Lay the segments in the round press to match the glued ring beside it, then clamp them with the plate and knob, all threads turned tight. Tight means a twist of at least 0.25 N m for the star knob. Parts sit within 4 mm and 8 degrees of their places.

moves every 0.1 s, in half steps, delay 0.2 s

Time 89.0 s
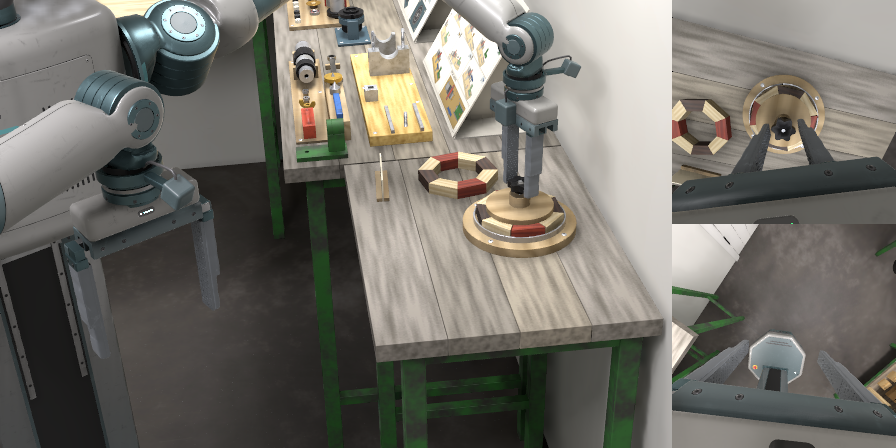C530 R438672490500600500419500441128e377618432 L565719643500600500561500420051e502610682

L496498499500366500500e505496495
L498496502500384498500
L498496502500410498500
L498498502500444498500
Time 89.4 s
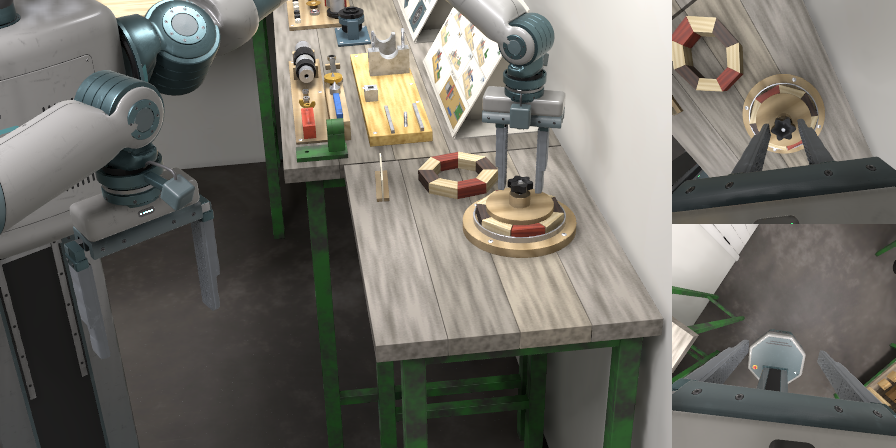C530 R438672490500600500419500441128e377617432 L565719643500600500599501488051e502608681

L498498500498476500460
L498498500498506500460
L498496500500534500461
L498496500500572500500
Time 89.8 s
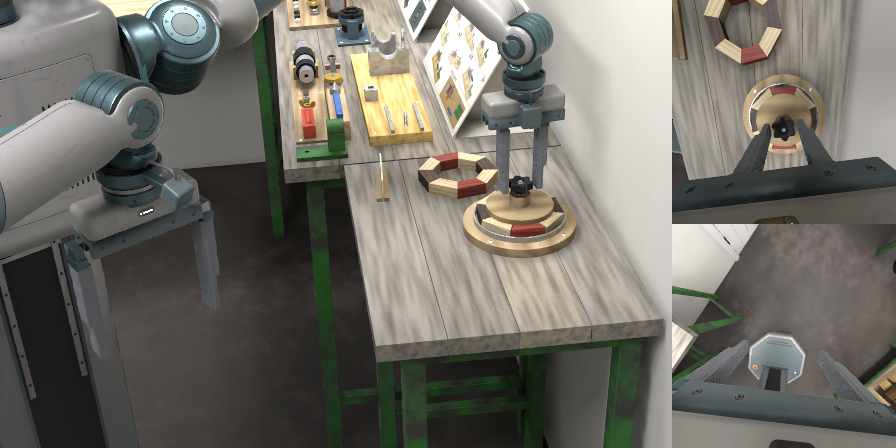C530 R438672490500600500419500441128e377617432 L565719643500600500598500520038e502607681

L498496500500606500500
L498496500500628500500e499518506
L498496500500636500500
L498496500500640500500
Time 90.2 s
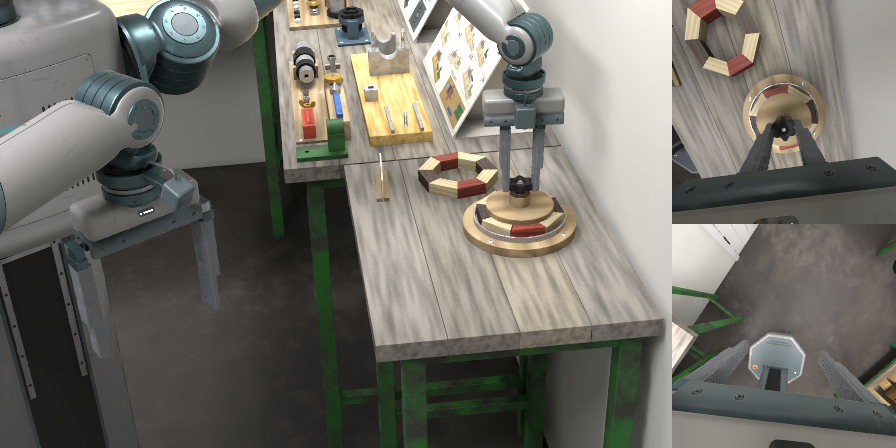C530 R438672490500600500419500441128e377617432 L565719643500600500597500476038e502608681

L500496500500640500500
L500496500500640500500
L500496500500640500500
L500496500500640500500e502516502
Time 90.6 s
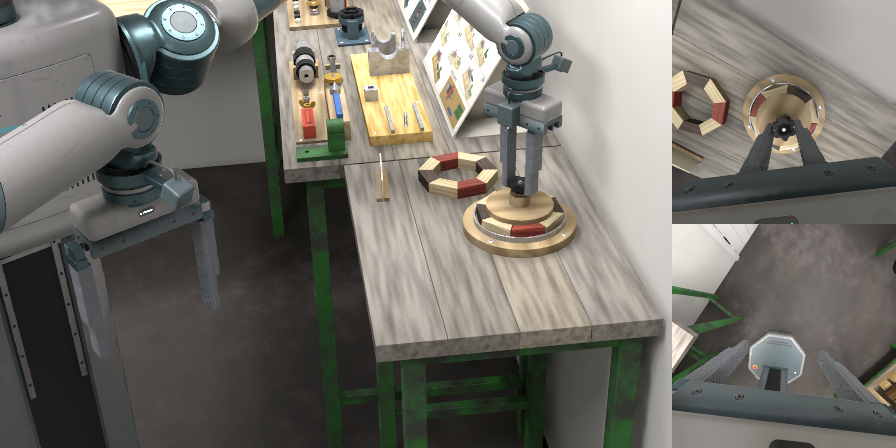C530 R438672490500600500419500441128e377617432 L565719643500600500549500413038e501610682

L500496500500640500500
L500496498500640500500
L500496498500640500500
L500496498500640500500
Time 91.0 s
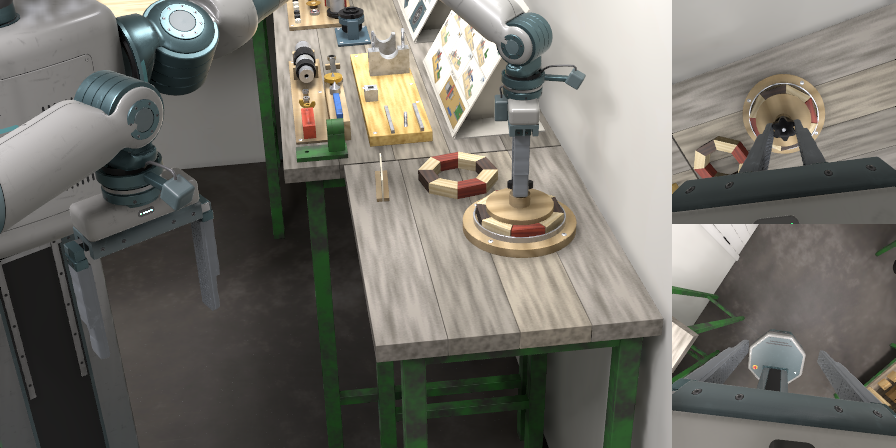C530 R438672490500600500419500441128e377618432 L565719643500600500470500405038e501612683

L500496498500642500500e502516502
L498496498500642500500
L498496498500640500500
L498496498500640500500
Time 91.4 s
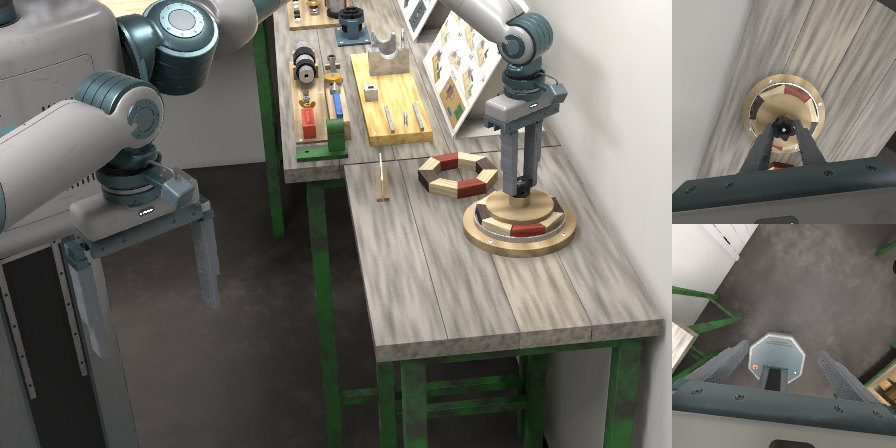C530 R438672490500600500419500441128e377617432 L565719643500600500409500458038e501613684

L498496498500640500500
L498496498500640500500
L498496498500640500500e500512502
L496496497498640500500
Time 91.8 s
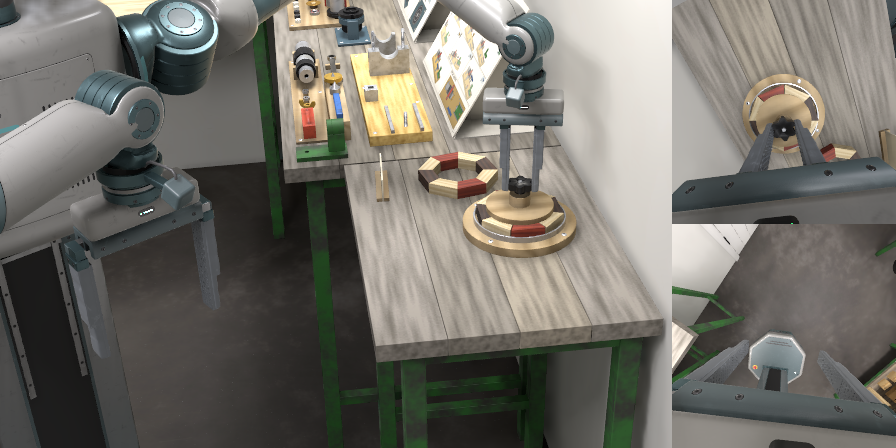C530 R438672490500600500419500441128e377618432 L565719643499600500407499538038e501614684

L496496497498640500500
L496496497498640500500
L496496497498636500500
L496496497498618500500e500508502
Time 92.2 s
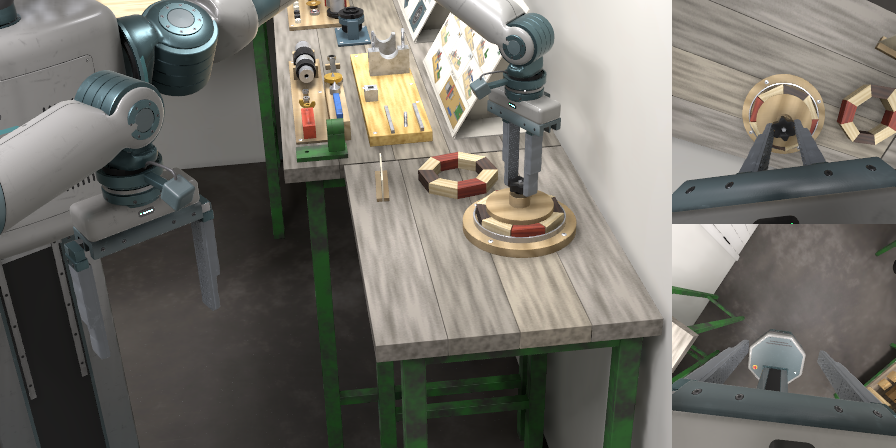C530 R438672490500600500419500441128e377618432 L566720643500600501465499594038e500615684

L496494497500592500500
L496494499500556500500
hold
hold
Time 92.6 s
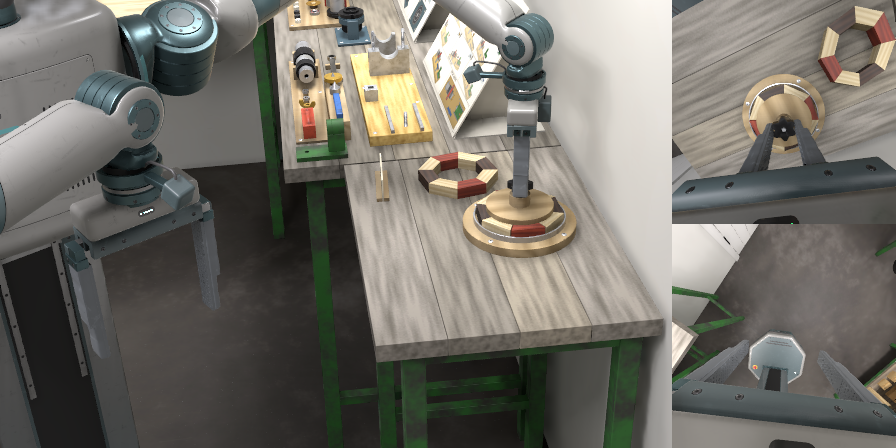C530 R438672490500600500419500441128e377618432 L566720643500600501530499595038e500616685

hold
hold
L496496499498486500513
L496496499498464500500
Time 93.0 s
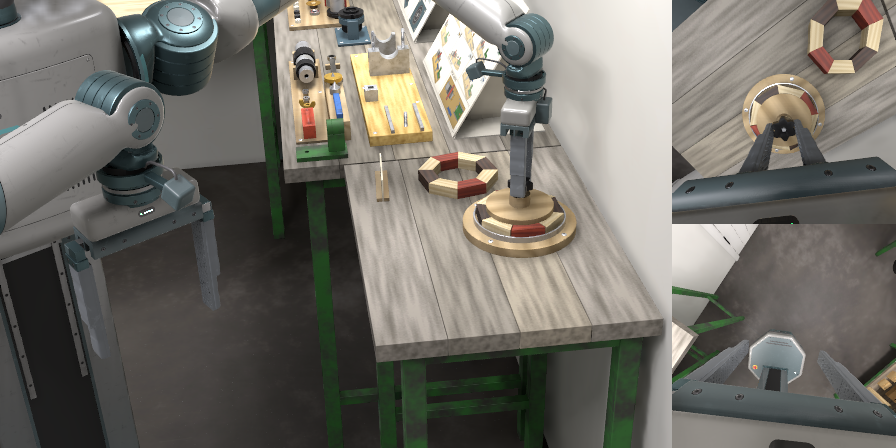C530 R438672490500600500419500441128e377618432 L566720643500600501536499593038e500616685

L496498499500428500500
L498500502500394500500e507504495
L500500500500374500500
L498498502500364500500
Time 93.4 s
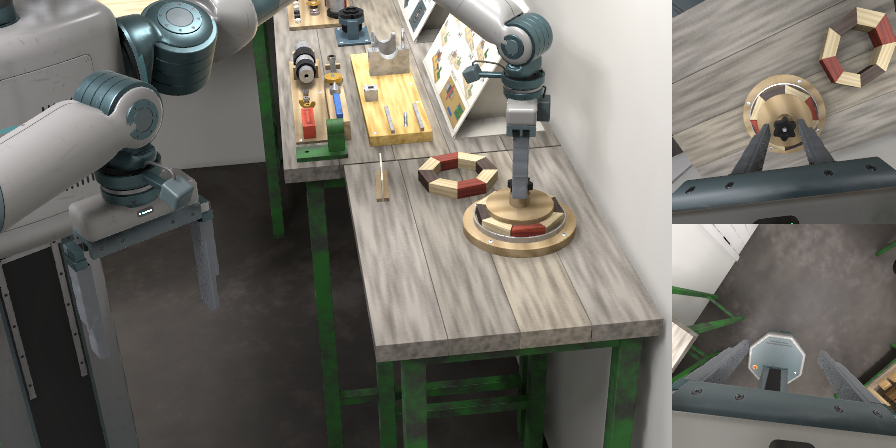C530 R438672490500600500419500441128e377618432 L565719643500600500502500600051e500615684

L498496502500362500500
L496496501500362500500
L496496499500362500500e505498495
L498498500500362500500
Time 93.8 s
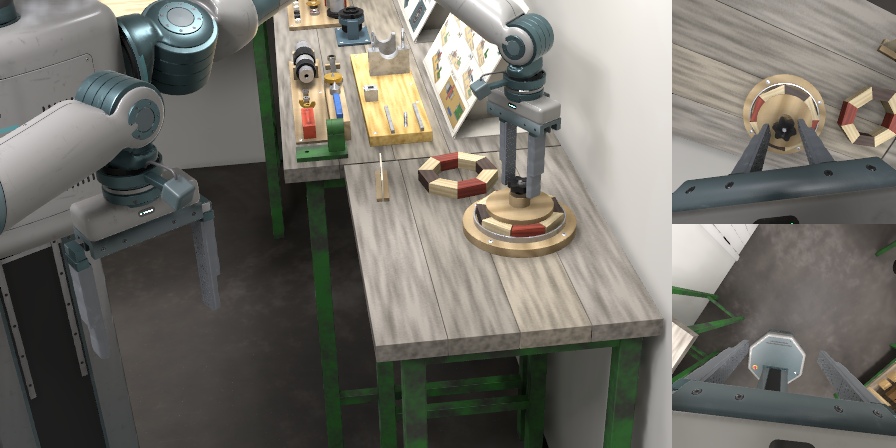C530 R438672490500600500419500441128e377617432 L565719643500600500429500571051e500614684

L498498500500360500500
L498498502500360500500e505496495
L498496500500362500500
L496496501500362500500
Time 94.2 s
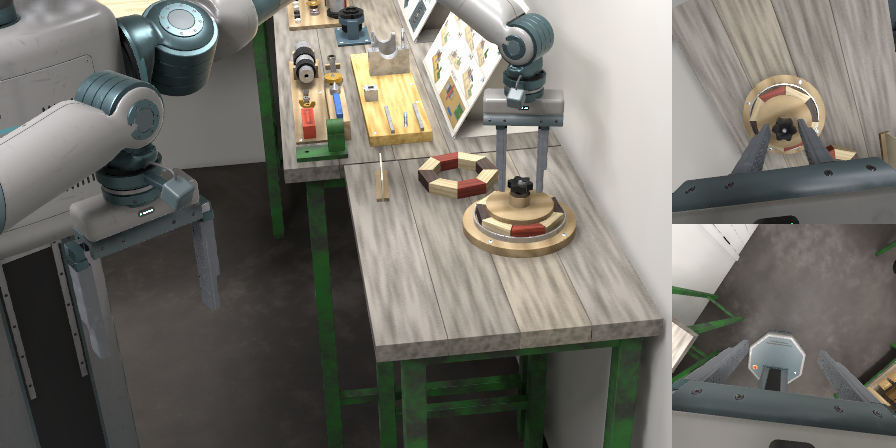C530 R438672490500600500419500441128e377618432 L565720643500600500400500496051e501613683

L496498501500362500500e505496495
L496498499500360500500
L498498500500360500500
L498498500500362500500e505496495
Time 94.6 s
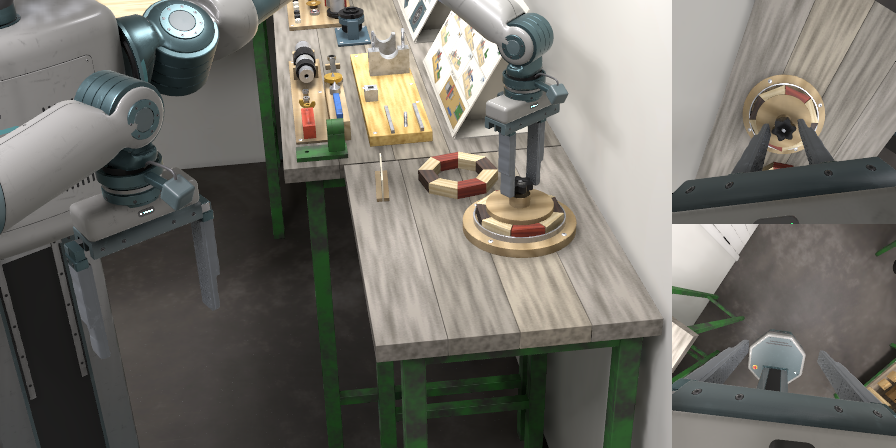C530 R438672490500600500419500441128e377618432 L565720643500600500435500424051e501612683

L498496500500362500500
L498496500500362500500
L498496502500362500500e505498495
L498498502500360500500
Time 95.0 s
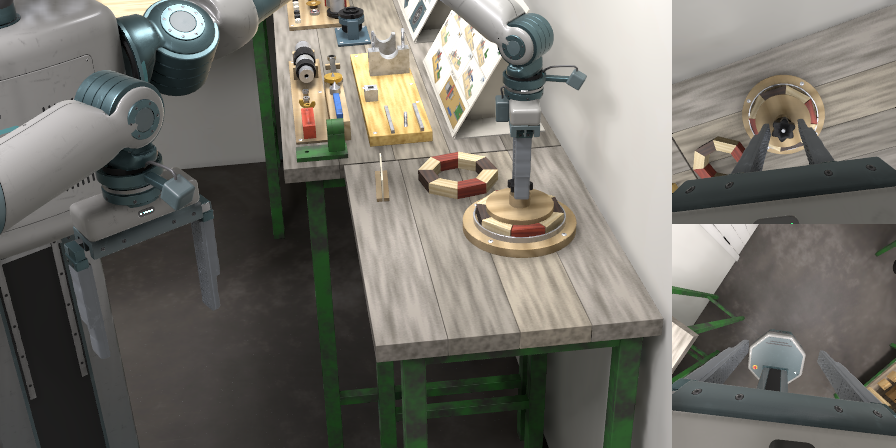C530 R438672490500600500419500441128e377618432 L565719643500600500511500401051e502611682

L498498502500360500500
L498498500500360500500
L498496500500362500500
L496496499500366500500e505496495
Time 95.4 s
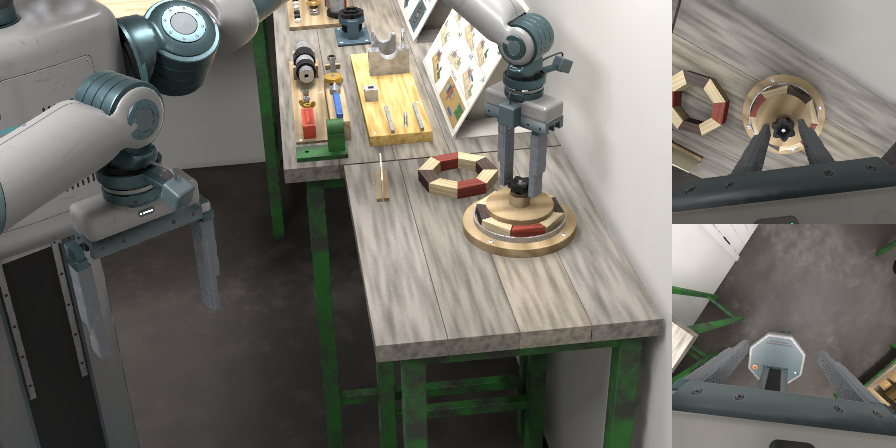C530 R438672490500600500419500441128e377618432 L565720643500600500580500440051e502609681

L496498501500384498500
L498498502500410498500
L498498502500444500500
L498496500500476500460
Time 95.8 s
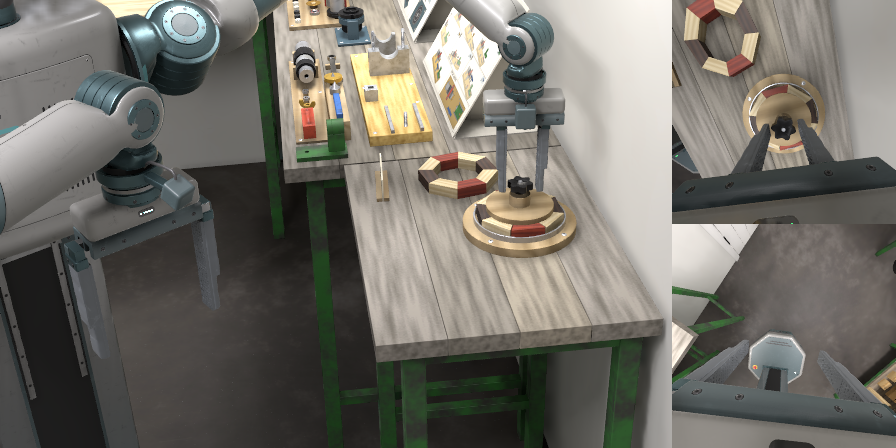C530 R438672490500600500419500441128e377618432 L565720643500600500600500506051e502608681

L498496500500508500460
L498498500500534500460
L498498500498572500500
L498498500498606500500
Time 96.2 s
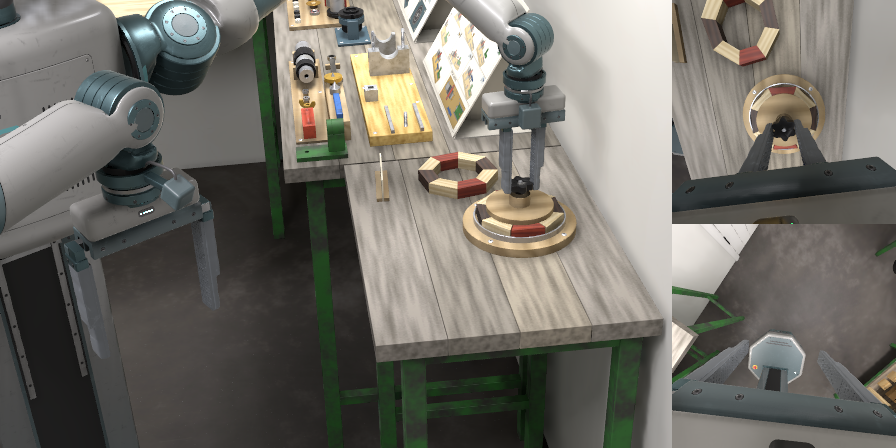C530 R438672490500600500419500441128e377618432 L565720643500600500599500510038e503608680

L498498500500628500500e499518506
L498498500500636500500
L498498500498638500500
L498498500498638500500
